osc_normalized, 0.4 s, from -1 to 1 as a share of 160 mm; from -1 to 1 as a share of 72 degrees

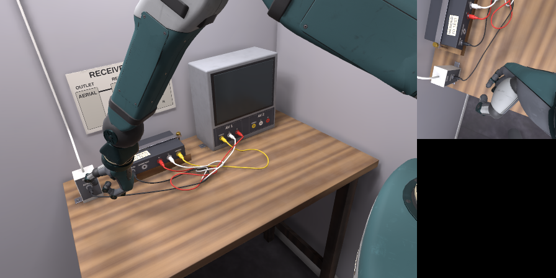R 714 126 130, 75 45 -48, -26 -46 -85, 12, tips 17 28 106, 18 66 108, 6 43 74. Camera 151 368 568, 54 -66 -52, -80 -59 -8

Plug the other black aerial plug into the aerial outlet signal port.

done
